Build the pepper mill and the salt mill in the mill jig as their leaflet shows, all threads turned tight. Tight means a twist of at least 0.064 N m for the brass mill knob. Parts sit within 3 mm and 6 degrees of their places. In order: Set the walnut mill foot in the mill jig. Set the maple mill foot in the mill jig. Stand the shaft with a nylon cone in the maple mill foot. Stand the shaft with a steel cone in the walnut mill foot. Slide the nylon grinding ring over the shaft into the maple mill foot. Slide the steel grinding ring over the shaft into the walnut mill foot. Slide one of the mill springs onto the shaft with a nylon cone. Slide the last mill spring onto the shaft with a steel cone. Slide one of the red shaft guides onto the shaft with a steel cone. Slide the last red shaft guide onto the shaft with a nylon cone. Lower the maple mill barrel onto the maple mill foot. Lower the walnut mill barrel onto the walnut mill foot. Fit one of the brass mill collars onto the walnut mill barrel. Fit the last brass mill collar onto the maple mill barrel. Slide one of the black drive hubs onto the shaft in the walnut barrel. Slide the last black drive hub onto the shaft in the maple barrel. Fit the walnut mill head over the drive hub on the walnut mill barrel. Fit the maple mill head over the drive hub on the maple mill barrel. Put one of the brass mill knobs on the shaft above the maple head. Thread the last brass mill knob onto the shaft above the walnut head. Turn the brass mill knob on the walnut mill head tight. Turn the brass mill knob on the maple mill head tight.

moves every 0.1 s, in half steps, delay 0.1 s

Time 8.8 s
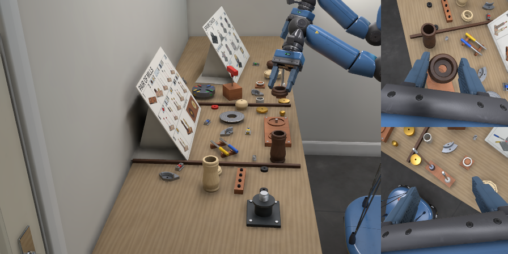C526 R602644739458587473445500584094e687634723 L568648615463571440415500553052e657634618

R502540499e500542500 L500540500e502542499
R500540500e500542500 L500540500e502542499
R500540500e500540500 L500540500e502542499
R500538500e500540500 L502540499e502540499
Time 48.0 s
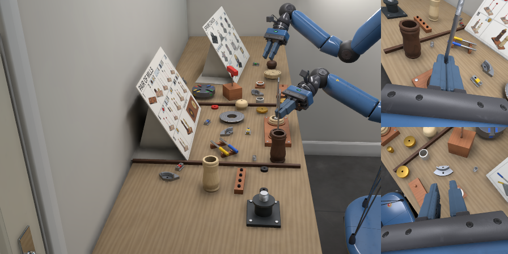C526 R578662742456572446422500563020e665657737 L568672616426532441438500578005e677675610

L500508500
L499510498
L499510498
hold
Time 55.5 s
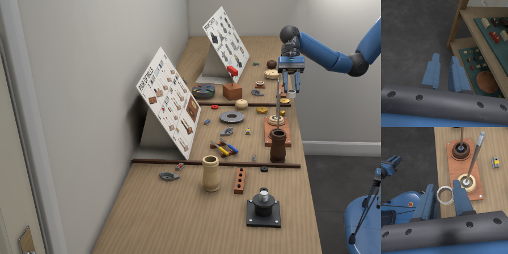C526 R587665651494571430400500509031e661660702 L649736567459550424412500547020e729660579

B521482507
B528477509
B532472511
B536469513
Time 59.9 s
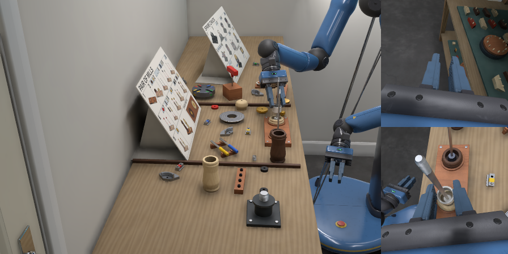C526 R573677642507571430400500490031e628661728 L621736609468550419407500537020e700660631

hold
hold
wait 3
R502498499
hold
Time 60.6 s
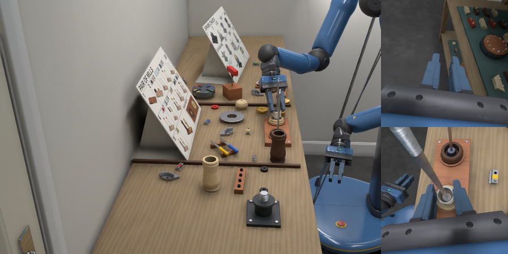C526 R573680642507571430400500490031e630662729 L621736609468550419407500537020e700660631

hold
hold
R499502498511502503500
R498504497523502502500
R498506497523500502500
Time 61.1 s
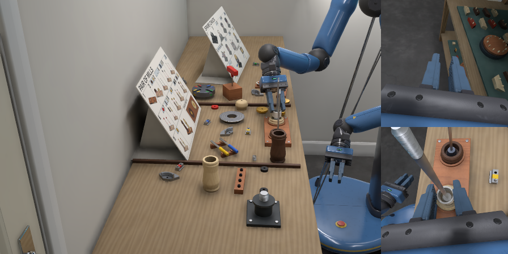C526 R573680642506573432400500491031e629662728 L621736609468550419407500537020e700660631

R499510498515500502500
R501508497507500500500
R500504496
R501500497493500500500
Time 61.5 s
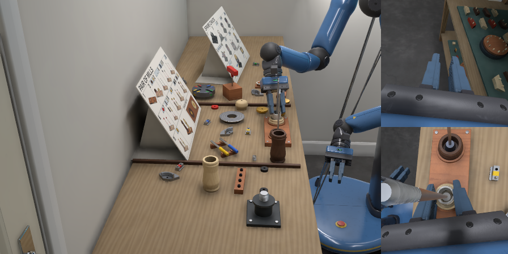C526 R573682641505581441400500491031e628659724 L621736609468550419407500537020e700660631

R500500500483500499500
R499502503478500499500
R499504503480500498500
R500506504487500499500
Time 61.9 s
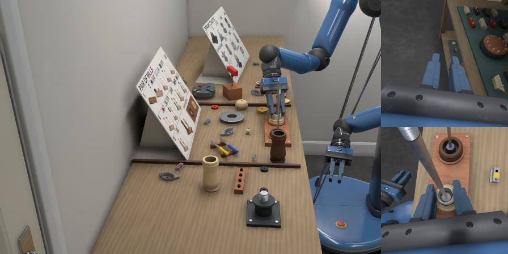C526 R573682641506574433400500491031e629661727 L621736609468550419407500537020e700660631

R499510503
R500512500
R500510500
R500506500
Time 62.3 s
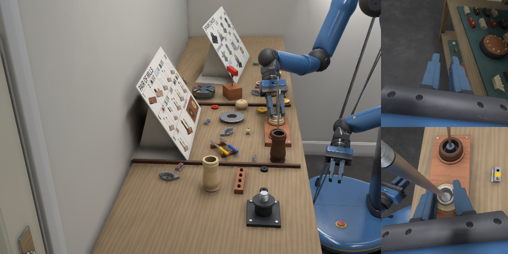C526 R573684641506571429400500491031e631663729 L621736609468550419407500537020e700660631

hold
hold
hold
hold
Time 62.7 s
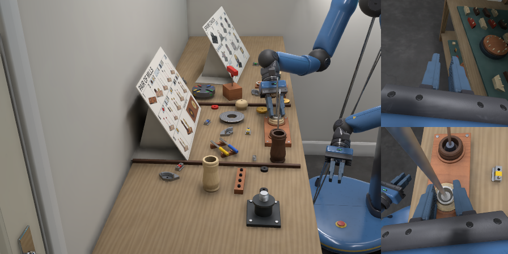C526 R573685641506571429400500491031e631663730 L621736609468550419407500537020e700660631

hold
hold
R500500500500500500515
hold
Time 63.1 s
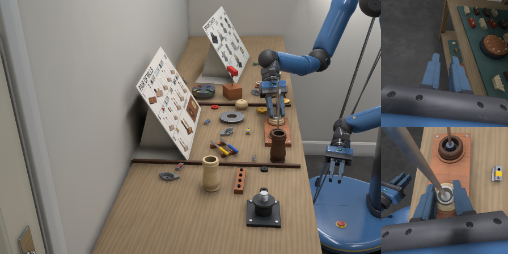C526 R573685641506571429400500491031e631663730 L621736609468550419407500537020e700660631

hold
hold
hold
hold
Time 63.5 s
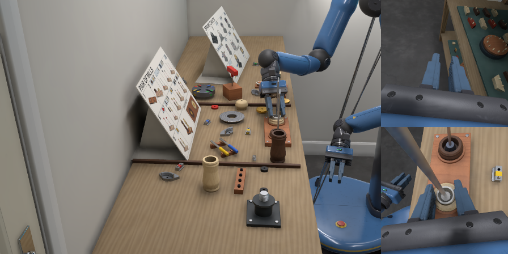C526 R573685641506571429400500491042e631663730 L621736609468550419407500537020e700660631

hold
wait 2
L492480510502504499500
L479450527502508499500
L467422542503512498500
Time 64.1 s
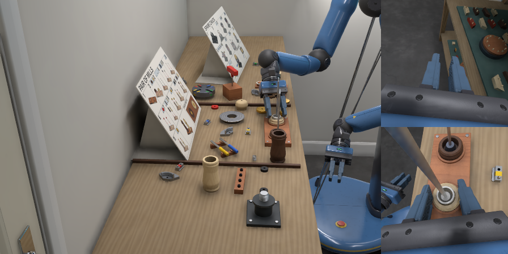C526 R573685641506571429400500491046e631663730 L621735610468551420407500538020e700660630

R500498500 L461404551505514497500
R499492513 L459396554505516497500
R498482530 L455396557503516498500
R496478561500506500500 L452398559503516498500
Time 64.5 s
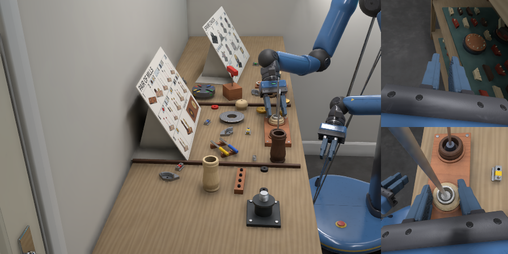C526 R573684642506571430400500491046e631663730 L613715620460554426412500547020e696658618

R496480595500514500500 L447402562505518497500
R497490615498522501500 L442412562505518497500
R498498624497530499500 L436422564505516497536
R499502626499532498500 L430432565505516497500
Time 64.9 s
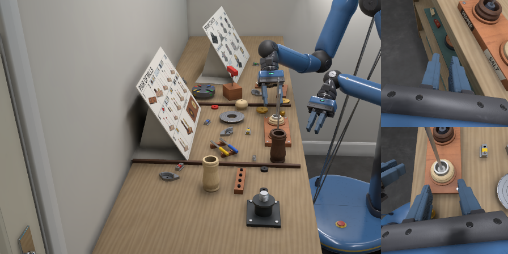C526 R571680661499570429400499501046e637668740 L601694633453558434419500559020e688662619

R499502626500532500500 L420440569505518497500
R497502627500532500500 L413448569506520494500
R497504627498532501500 L407456570507520493500
R497504627498532501500 L403462571506520494500
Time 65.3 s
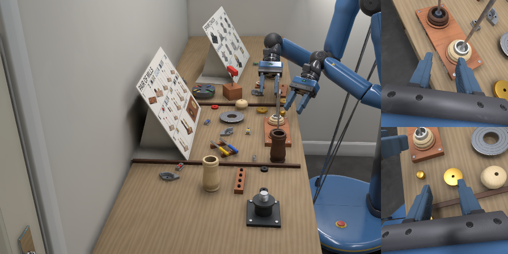C526 R571681689482570431403500526046e651674752 L584681648447563444428501569050e673672634

R498504629500532500500 L398468571506520494500
R498502629500532500500 L397474569507520493500
R497502627500532500500 L394478569507522493500
R499504614500530500500 L393480567506522494500
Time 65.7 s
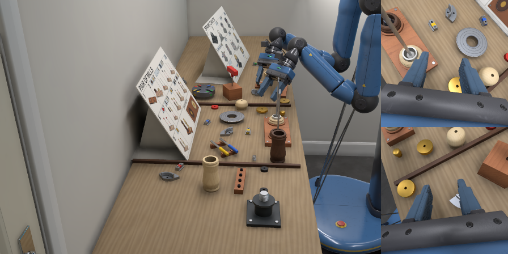C526 R571681717465569436412500548046e663675757 L562674664443569455439501579056e651675652

R499504595500526500500 L393484567506520494500
R500502564500516500500 L395488570506520494500
R498500527 L395492570503520493500
R499500506500502500500 L395496570502522496500
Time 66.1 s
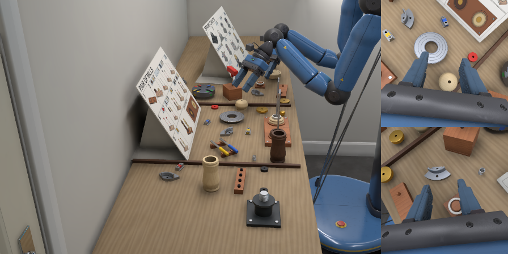C526 R571682737454568443422500563046e668675757 L538670679441573467452500587056e630671664

L394500569503522498500
L393506567502520499500
L392512565501520502500
L394520560499520503500
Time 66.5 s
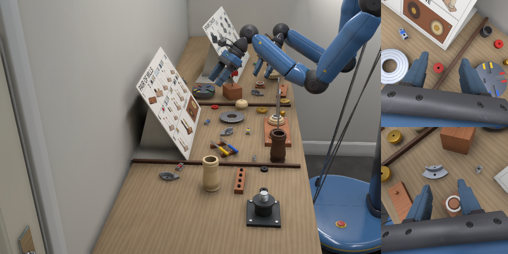C526 R570682738454568443423500564046e669675757 L514669694438575477466501594056e612663673

L392528554500520504500
L389534546502520506500
L387538538500520507500
L398536529500518507500
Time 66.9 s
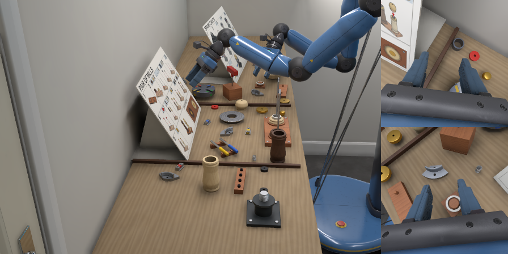C526 R570682738454568443423500564046e669675757 L490674705434574486480501598056e598651679

L414530517502514506500
R500500500 L444520509502510503500
L479510504
hold
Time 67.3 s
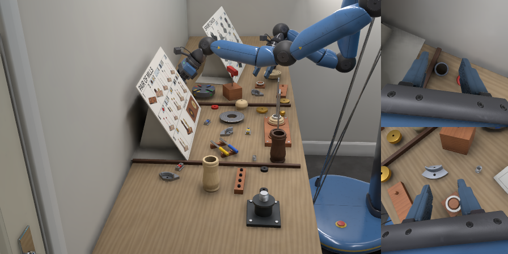C526 R570682738454568443423500564046e669675757 L471680710430571493490501600056e585637681

hold
hold
hold
hold
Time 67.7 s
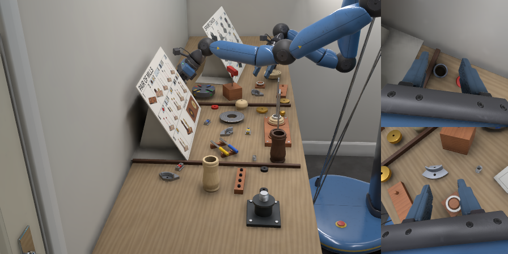C526 R570682738454568443423500564046e668675757 L471680710430571494491500600056e585637681

R500500500 L502504499
R500500500
hold
hold
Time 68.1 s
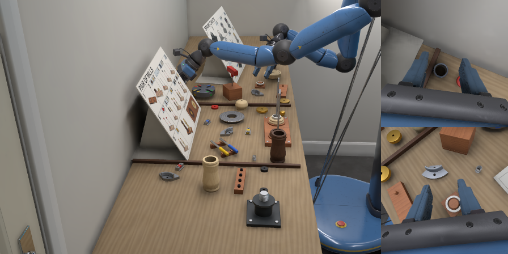C526 R570682738454568443423500564046e668675757 L471681710430571494491500600056e585637681

L501520497500500500488
L501540497
L499544498
L498534501
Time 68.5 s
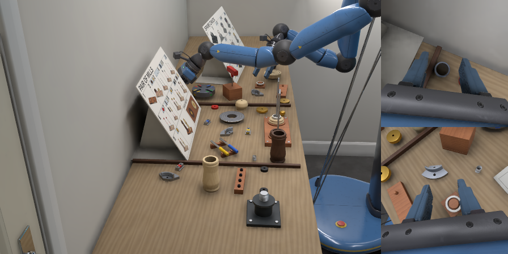C526 R570682738454568443423500564046e668675757 L471685709430571493491500600056e585637681

L500520500
hold
hold
L500498500500500500477
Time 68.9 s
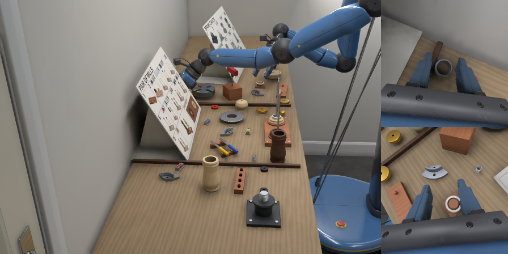C526 R570682738454568443423500564046e668675757 L471690709430571494491500600044e584635681

hold
hold
hold
hold
hold
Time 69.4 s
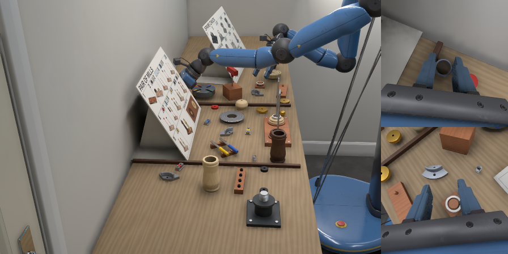C526 R570682738454568443423500564046e668675757 L470690709430571494491500600031e584635681

hold
hold
hold
L500496500
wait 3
L504472500
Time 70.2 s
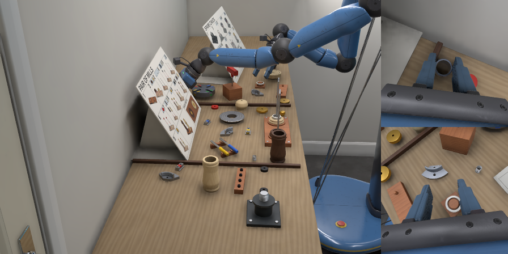C526 R570682738454568443423500564046e668675757 L470690709430571494491500600031e584635681

L511448498
L535454492
L563472487
L585480482
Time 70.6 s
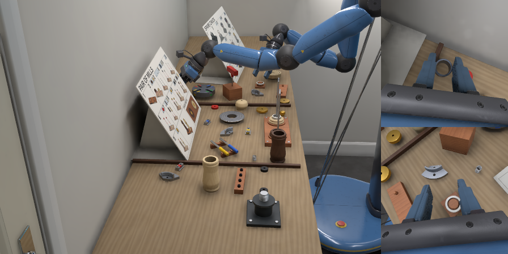C526 R570682738454568443423500563046e668675757 L476682708430571494491500600031e588641680

L599480480
L596482480
L587484481498498501500
L560490486
